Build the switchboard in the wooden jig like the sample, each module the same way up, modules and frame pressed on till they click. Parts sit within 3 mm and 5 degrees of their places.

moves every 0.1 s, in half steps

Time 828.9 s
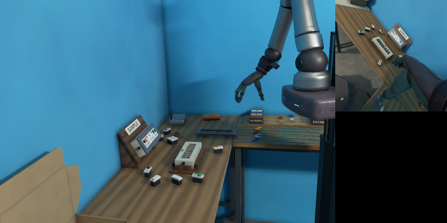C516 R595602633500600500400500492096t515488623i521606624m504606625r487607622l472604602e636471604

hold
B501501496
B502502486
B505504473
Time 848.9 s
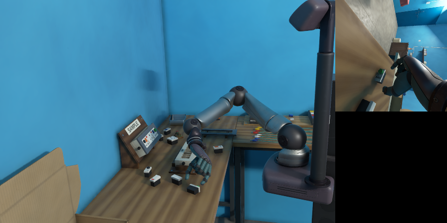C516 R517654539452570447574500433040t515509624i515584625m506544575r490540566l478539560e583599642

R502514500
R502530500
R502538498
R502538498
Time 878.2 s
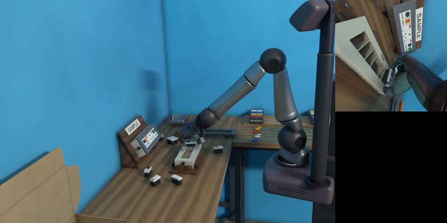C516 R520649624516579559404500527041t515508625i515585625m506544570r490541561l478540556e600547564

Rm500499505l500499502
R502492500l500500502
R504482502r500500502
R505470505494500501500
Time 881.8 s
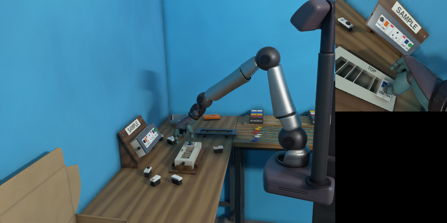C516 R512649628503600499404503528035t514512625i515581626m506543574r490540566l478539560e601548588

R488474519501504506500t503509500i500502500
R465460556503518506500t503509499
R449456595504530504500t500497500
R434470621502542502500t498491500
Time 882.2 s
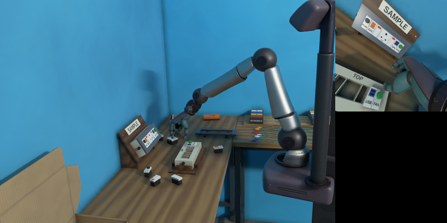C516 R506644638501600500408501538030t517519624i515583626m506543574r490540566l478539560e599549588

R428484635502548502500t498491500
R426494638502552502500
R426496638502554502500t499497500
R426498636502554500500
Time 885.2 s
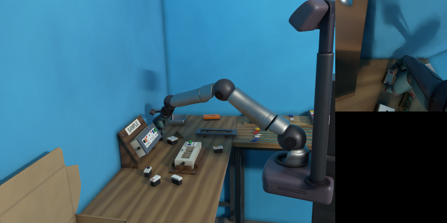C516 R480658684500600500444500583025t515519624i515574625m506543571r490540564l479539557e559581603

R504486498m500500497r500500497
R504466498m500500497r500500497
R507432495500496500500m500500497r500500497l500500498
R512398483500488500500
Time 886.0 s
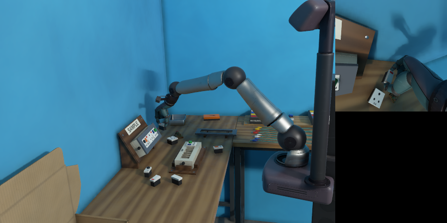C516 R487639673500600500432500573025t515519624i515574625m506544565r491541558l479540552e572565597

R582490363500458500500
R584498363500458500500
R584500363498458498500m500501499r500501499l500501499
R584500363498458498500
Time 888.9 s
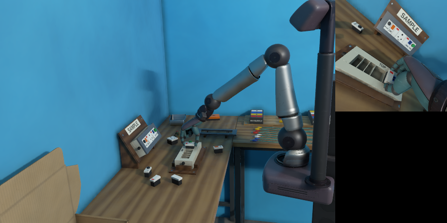C516 R518649619499600500404499528026t515519624i515573625m506545562r490542556l478542551e609545581

R502512500
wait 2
Rt501510499i501491499r500501500
R502498500t500503500i500497500
R502490500t500499500i500501500r500499500
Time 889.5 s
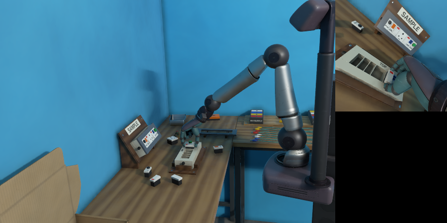C516 R518650619499600500404500528026t515518624i515574626m506545562r490543556l478542551e608545582

R502480500r500499500
R500466500t500498500i500502500
R494458501t500496500i500504500
R479466508t500495500i500507500m500499505r500500503l500498504
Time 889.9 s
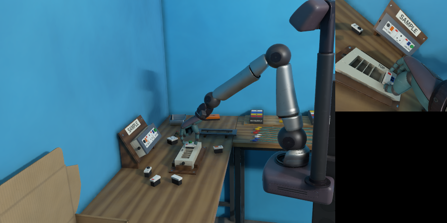C516 R518646619500600500404500528030t515516624i515576626m506545562r490542556l478542551e610545580

R464480512i500505500m500498507r500499503l500499503
R456494515t500498500m500499508r500499507l501498506
R458502513m500499507
R473512509m500500505l500500503
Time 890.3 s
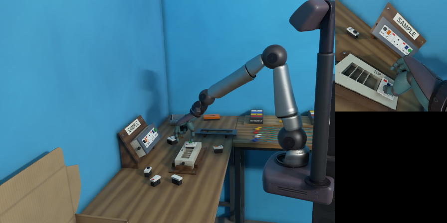C516 R511644621500600500404500528035t515512624i515581626m506543572r490540563l479539557e605546583

R487520505r500500502l500500502
R496526504r500500502l500500502
R500530502r500500502
R502534500
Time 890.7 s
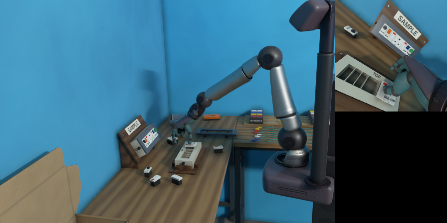C516 R509647622500600500404500528036t516511624i515581626m506544574r490540565l478539559e603547584

R504544498t499502500
R502542498
hold
Rt499503501
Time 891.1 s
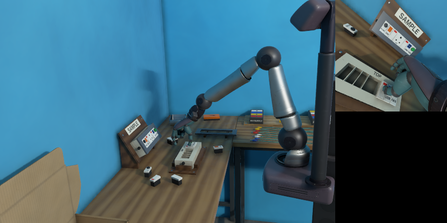C516 R509649622501600500404501528037t515510624i515581626m506544574r490540566l478539559e601547585

Rt499504501
R504530496
hold
R504514500t499505501
R501488506502500504500
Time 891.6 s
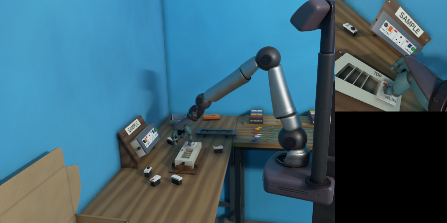C516 R509649622502600499404502528036t516511624i515581626m506544574r490540566l478539559e601547585

R492468533502510504500t499502501i501502500
R481458576503526506500t498501501e481504494
R473460614502542504500t500497500i500502500
R468476633502552502500
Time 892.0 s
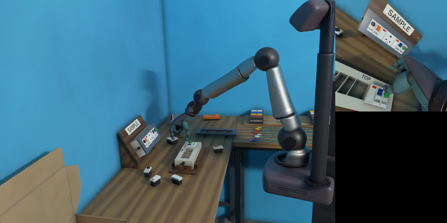C516 R507644632500600499408500539035t514513625i515583626m506544574r490540566l478539559e598548584

R465490641502558500500t501497499
R465496641502562500500
R466502633502558500500
R470512621502550502500
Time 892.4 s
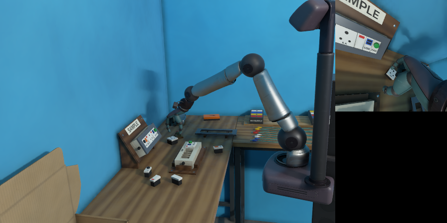C516 R501643655500600499426501568038t515510624i515583626m506544574r490540566l478539559e584554586

R477522592502536502500
R487530557502522500500
R497526526502512500500
R501516508
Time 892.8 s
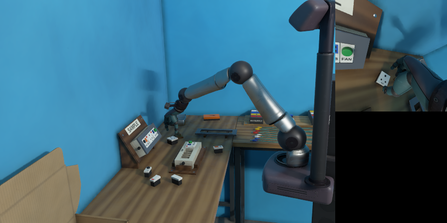C516 R497648668500600500439500579038t515510624i515583626m506544574r490540566l478539559e574561589

R502508502
hold
hold
hold
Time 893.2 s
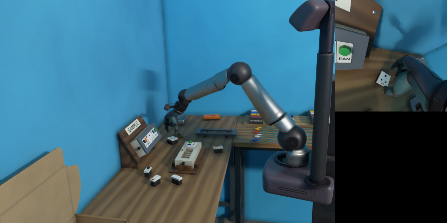C516 R497648668500600500439500579038t515510624i515583626m506544574r490540566l478539559e573561589

R502524498
R502548498498500500500
R502554498
R502540500
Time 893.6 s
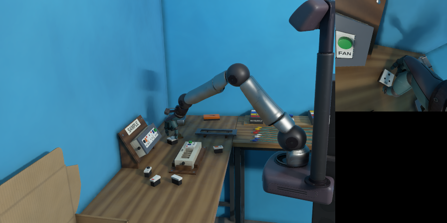C516 R497655667500600499439500579038t515510624i515583626m506544574r490540566l478539559e572563590

R502522500
R504512500t500507500i500495500
R504508500t500513500i500489500
R504506500i500489500
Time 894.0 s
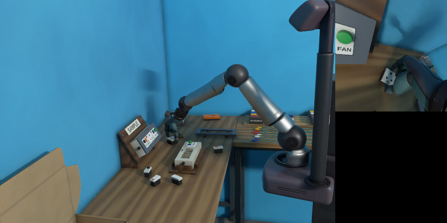C516 R497657667500600500439500579027t515518624i515576626m506544574r490540566l478539559e571564591

R502504500t500501500i501498500
Rt500504499i501495499m500500499r500500499l500500499
Rt500509498i501490498m500500497r500500497l501500497
Rt501512498i501488498
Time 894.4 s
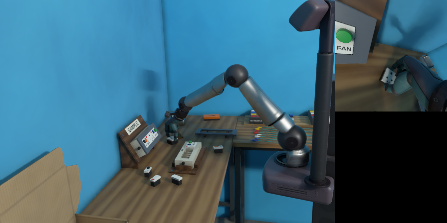C516 R497658667500600499439500579025t515519624i515575625m506544572r490540564l479539558e570564591

Rm500500497r500500497
Rt501513498i501487498m500500497r500500497l501500498
R502486500m500500497l500500498
R502466500m500500497r500500497l500500498
R505432495500494500500m500500497r500500497l500500498
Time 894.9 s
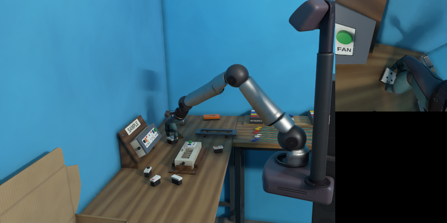C516 R497656667500600499439501579024t515519624i515574625m506544568r490540560l479539555e571564591

R508398483500486500500
R517392456500476502500m500500497r500501498l500501498
R530414417500466502500
R542448382500460500500
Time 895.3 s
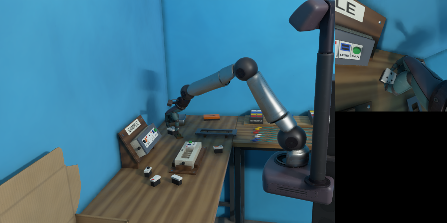C516 R500641661500600500431500572025t515519624i515574625m506544565r491541558l479540552e581556588

R548474361500456500500m500501498r499501499l500501499
R549490353498454500500
R549496353498452500500
R551498353498454500500r500501499l500501499
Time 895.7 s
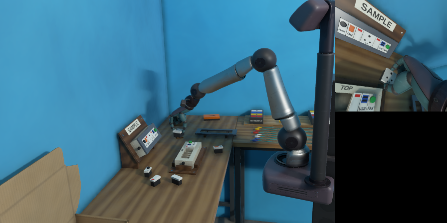C516 R507638638500600499414500552025t515519624i515574625m506545563r490542557l478541552e598548581

R551498355498456500500
R546506368498464500500
R536516395498472500500
R526526429498482500500
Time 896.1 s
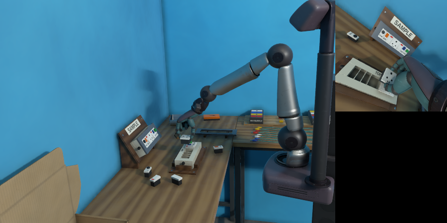C516 R515639616500600499405500532025t515519624i515574625m506545563r490542556l478542551e611544576

R517530462
R508526485500496500500
hold
hold
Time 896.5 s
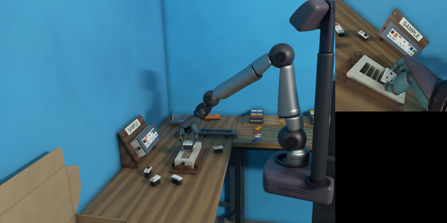C516 R516643611500600499404500528025t515519624i515574625m506545563r490542556l478542551e612544576

R502500500
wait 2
R502500500
R502502500
R502506500500498500500
R502510500
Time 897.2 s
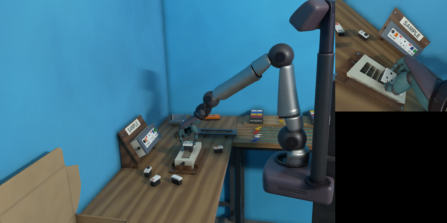C516 R516644611500600499404500527025t515519624i515574625m506545563r490542556l478542551e611544576

R502512500
R502512500
R502512500
R502514500
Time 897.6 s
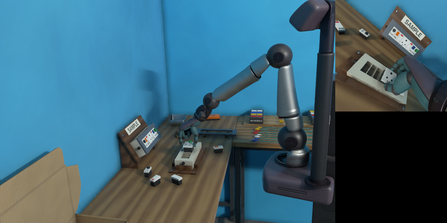C516 R516646611500600499404500527025t515519624i515574625m506545563r490542556l478542551e610544577

R502514500
R502514500
R502512500
R502512500
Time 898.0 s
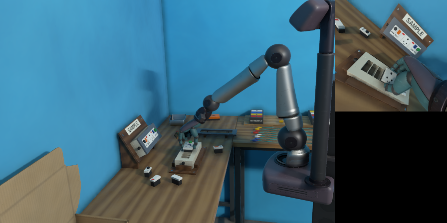C516 R516649611500600499404501527025t515519624i515574625m506545563r490542556l478542551e609545578

R502510500
hold
hold
hold
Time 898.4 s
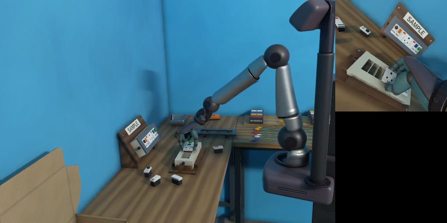C516 R516650611500600499404501527025t515519624i515574625m506545563r490542556l478542551e608545578

hold
Rt500507499i501494499
R502494500t500501500i500499500
R502488500t500498500i500502500
R502478500t500499500i500501500
R500472500t500497500i500502500
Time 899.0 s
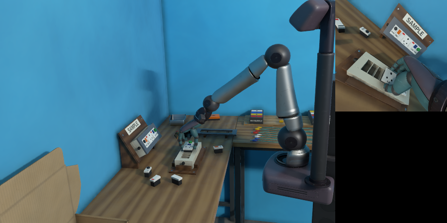C516 R516648611500600499404501527028t515517624i515577625m506545563r490542556l478542551e608545578

R496468502500502500500t500495500i500505500m500500501r500500501l500500501
R479474508m500499505r500500503l501498503
R464484512m500498507r500499503l501497504
R456496515m500498508r500498507l500499503
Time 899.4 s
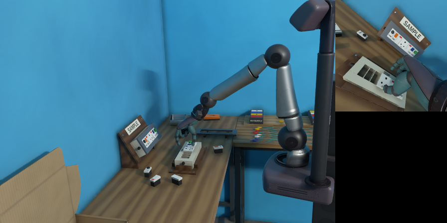C516 R512644612500600499404501528034t515513624i515581625m506543568r490542559l479540554e608545577

R458504515502502500500m500500506l500499502
R471510511m500501504r500500504l500500502
R485516504m500501503r500500502
R496520502r500500502l500500502
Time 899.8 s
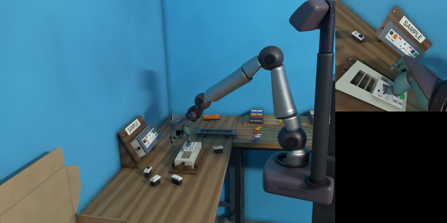C516 R507646614501600500404501528035t515513624i515581625m506543574r490541564l478540556e602546579

R502526500
R502532500l500500502
R502536500
R504534498
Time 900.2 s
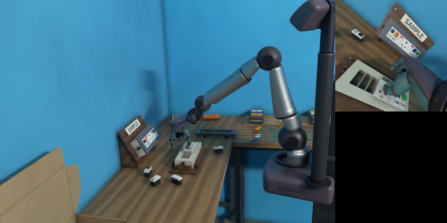C516 R507649614500600500404500528036t515511624i515581625m506544574r490540566l478540558e600547580

Rl501500501
hold
Rt499502501
hold
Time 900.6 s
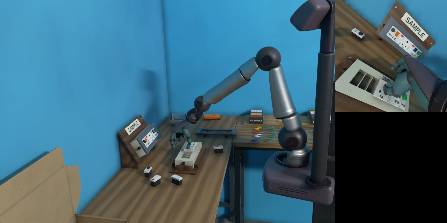C516 R507649614502600499404502529036t515511624i515581625m506544574r490540566l479539559e599547580

R504530496502498504500t499502502
Rt499502502
hold
Rt499503501
R503516494502498504500
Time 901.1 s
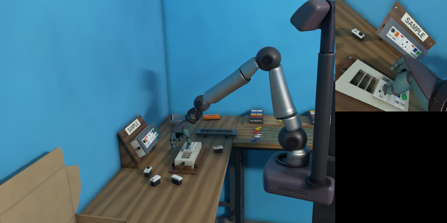C516 R507649614502600499404502528035t516512625i515581625m506544574r490540566l479539559e599547580

R501488490502496504500
R488468466501484506500t499500500i501502500
R468456432501468506500t500498500
R453458402502450504500i500502500e500498498
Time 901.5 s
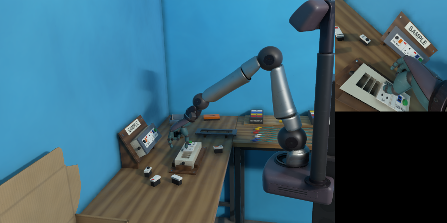C516 R504645607501600499402501518036t514512625i515583625m506544574r490540566l479539559e602547580

R443474385502438502500t501498499
R441488380500430502500t501498499
R443494381500428502500
R445498385498426502500t500499500
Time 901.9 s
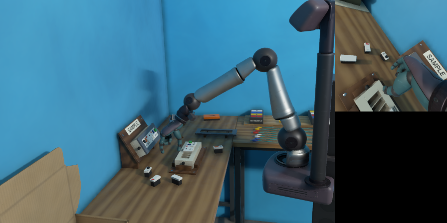C516 R494643588501600501402501478038t515510624i515583625m506544574r490540566l479539559e597548582

R445498385498426502500
R443498383498426502500
R441498380498428502500
R445504385498434502500
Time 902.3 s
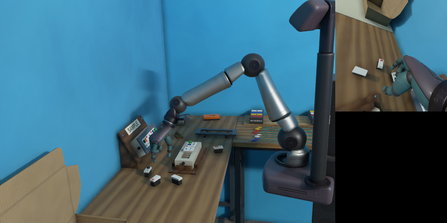C516 R484643568500600500420500440038t515510624i515583625m506544574r490540566l479539559e586553587

R450514395500442500500
R461522419500458500500
R478528449500472500500
R491526477
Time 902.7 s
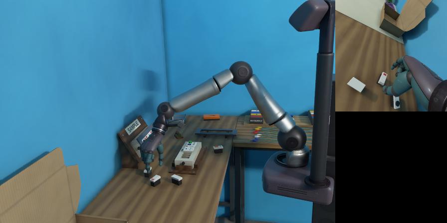C516 R478647555501600500436501423038t515510624i515583625m506544574r490540566l479539559e574561588

hold
hold
hold
R504500500
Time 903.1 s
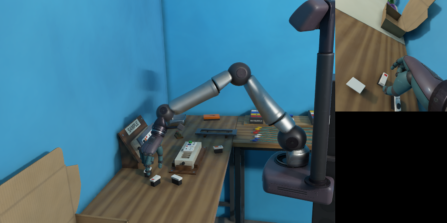C516 R477648555500600500437500422038t515510624i515583625m506544574r490540566l479539559e572562588

hold
R504504500
R502524502
R504548502
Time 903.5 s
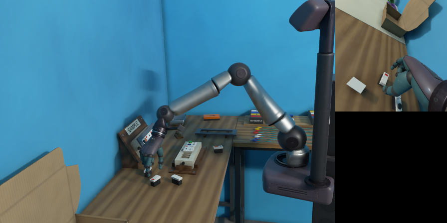C516 R477650555500600500437500422038t515510624i515583625m506544574r490540566l479539559e572562589

R502550502
R502538502
R502522500
R504514500t500506500i500494500
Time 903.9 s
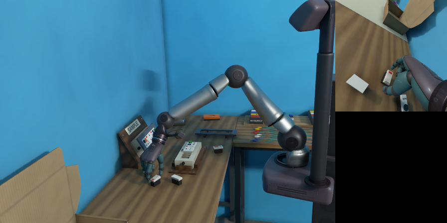C516 R477657555500600500437500422038t515510624i515583625m506544574r490540566l479539559e570565590

R504508500t500512500i500488500
R502506500i500488500
R502502500t500502500i500499500
Rt500503499i501496499m500500499
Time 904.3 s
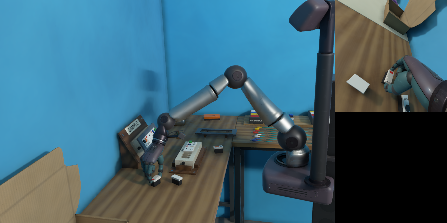C516 R477658555500600500437500422027t515517625i515576626m506544574r490540566l479539559e569565590

Rt501508498i502491498m500500497r500500497l500500498
Rt501512498i502487498
Rm500500497r500500497l501500497
Rt501512498i501487498m500500497r500500497
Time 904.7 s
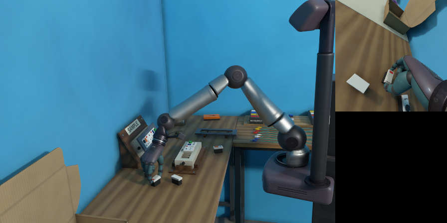C516 R477658555500600500437500422025t515518624i516574625m506544570r490540562l479540556e569565590

R502488502t501513498m500500497r500500497l501501498
R502468502m500500497l500500498
R505436505500508502500m500500497r500500497l500500498
R511404511500522502500
